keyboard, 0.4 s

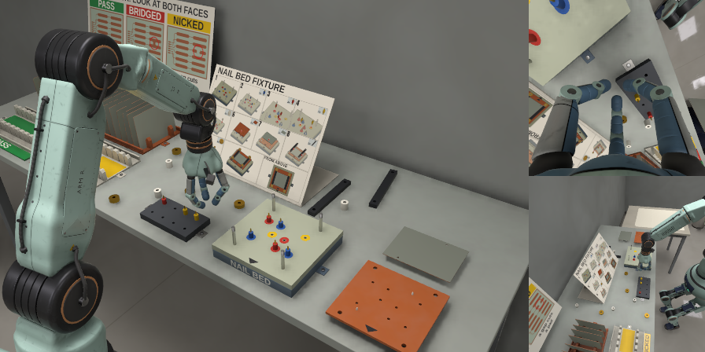R -168 755 1015, 1 100 -1, -98 2 20, 21, tips 0 -19 147, 16 9 147, -16 9 147. Base. Camera 853, -2 56 83, 100 4 0

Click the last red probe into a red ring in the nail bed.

> a75 f10 w56
